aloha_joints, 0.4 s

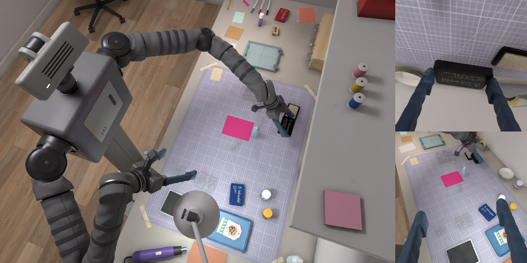R joints 58 46 -29 139 -126 103 -28, 415 -86 386, 34 65 -68, 93 -32 16, 124. L joints 71 44 -83 72 74 -57 50, 757 337 89, 58 -3 -82, 4 100 0, 94. Camera 628 -320 1262, -20 38 -90, 94 34 -6
[1.231, 0.760, -1.451, 1.251, 1.294, -0.988, 0.873, 0.76, 1.007, 0.809, -0.502, 2.420, -2.191, 1.790, -0.482, 1.00]

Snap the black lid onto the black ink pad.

[1.183, 0.853, -1.416, 1.083, 1.486, -0.841, 0.452, 0.68, 1.008, 0.809, -0.504, 2.420, -2.191, 1.791, -0.482, 1.00]
